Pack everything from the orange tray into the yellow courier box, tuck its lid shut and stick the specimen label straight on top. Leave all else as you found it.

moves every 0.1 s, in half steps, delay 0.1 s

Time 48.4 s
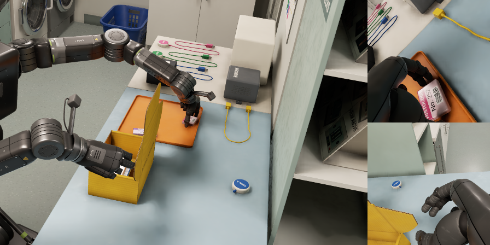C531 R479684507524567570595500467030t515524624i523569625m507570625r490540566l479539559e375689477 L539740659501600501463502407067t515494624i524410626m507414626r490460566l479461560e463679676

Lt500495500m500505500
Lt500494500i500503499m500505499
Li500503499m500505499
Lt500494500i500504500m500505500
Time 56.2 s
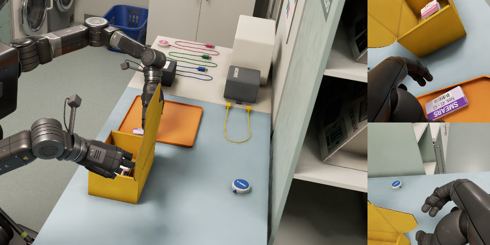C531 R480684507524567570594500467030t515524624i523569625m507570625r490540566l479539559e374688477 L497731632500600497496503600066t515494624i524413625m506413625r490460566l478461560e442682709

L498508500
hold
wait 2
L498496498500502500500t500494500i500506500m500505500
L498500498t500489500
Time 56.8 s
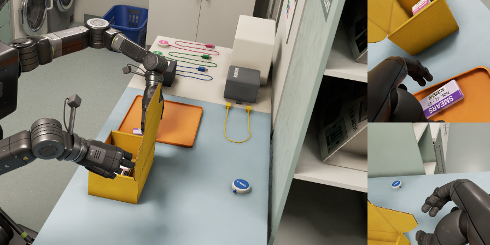C531 R479684507524567570594500467030t515524624i523569625m507570625r490540566l479539559e374688477 L497734633500600498500502600066t515494624i524413625m506413625r490460566l478461560e442682708

L496512498m500505500
L494526499t500496500i500505500m500505500
L495522507500500498500t500498500i500505500m500505500
L496512517i500501500m500501500
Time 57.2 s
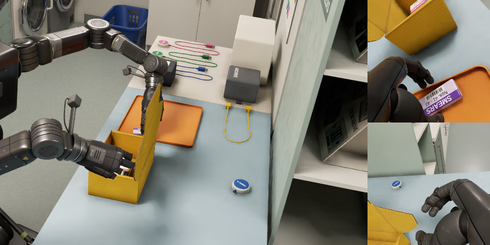C531 R480684507524567570594500467030t515524624i523569625m507570625r490540566l479539559e374688477 L497737632500600498501502600050t515484624i524419625m506419625r490460566l478461560e443683708

L498506516t500492499i500503500m500503500r500500498l500499499
L497510510t500499500i500501500m500501500r500500499l501500500
Lt500495499i500504499m500504499r500500499l501500499
Lt500503500i500501500m500501500r500500501l500500501
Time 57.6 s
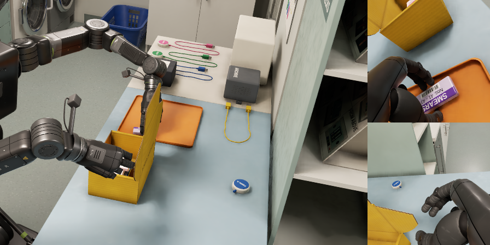C531 R479684507524567570595500467030t515524624i523569625m507570625r490540566l479539559e374688477 L497740635501600498501502600042t515480624i524423625m506423625r490460565l479461559e441684709

L498498500t500503500
Li500499501m500499501
Lt500504500
Lt500496500i500505500m500505500
L498498500500502500500i500506500
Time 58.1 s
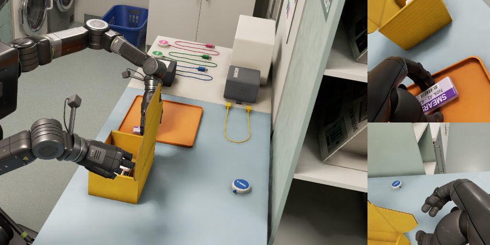C531 R480684507524567570595500467030t515524624i523569625m507570625r490540566l479539559e374688477 L497740635501600498501502600045t515483624i524423626m506423625r490460566l478461560e441684709

Li500506500m500505500
L498498498500500500500t500496500i500506500m500505500
L498498498500498500500t500496500i500506500m500505500
Li500504500m500505500
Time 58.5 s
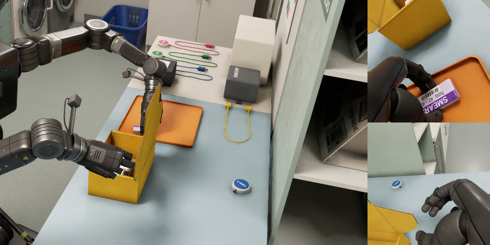C531 R480684507524567570595500467030t515524624i523569625m507570625r490540566l479539559e374688477 L497740635500600498501502600035t515480624i524430626m506429625r490460566l478461560e441684709

Lt500497499m500501499
Lt501490498i499505498m500504498r500500498l501500498
Lt501483496i499509497m499507497r500500497
Lt502480496i499510497m499508497l501500497
Lr500500497l501500497
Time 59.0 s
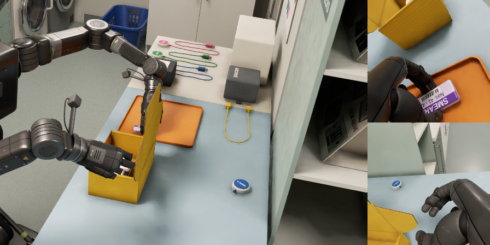C531 R480684507524567570595500467030t515524624i523569625m507570625r490540566l479539559e374688477 L497740635500600498501502600032t515479624i524433625m506432625r490460564l479461559e441684709

Lr500500497
Lr500500497l501500498
Lr500500497l500500498
hold
